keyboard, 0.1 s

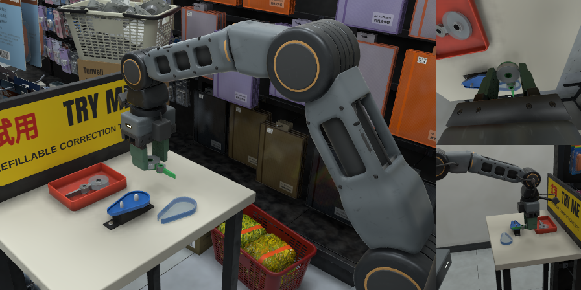R -122 423 781, 0 100 1, 67 -1 74, 41. Base. Camera 497, 2 45 89, 100 -4 0

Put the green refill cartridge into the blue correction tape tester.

> s4 e4 x11
